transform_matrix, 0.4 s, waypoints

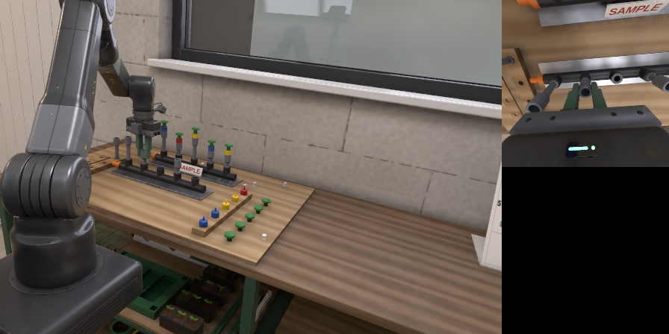R 574 214 104, 0 0 -100, 0 -100 0, 22. Base. Camera -348 -562 508, 87 36 -34, 41 -91 10
matrix: 1.000 -0.004 0.004 0.574 -0.004 -1.000 -0.002 0.214 0.004 0.002 -1.000 0.104; gripper: 0.022
base: 0.000 0.000 0.000

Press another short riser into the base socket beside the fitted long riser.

matrix: 1.000 -0.004 -0.003 0.574 -0.004 -1.000 -0.003 0.214 -0.003 0.003 -1.000 0.109; gripper: 0.034
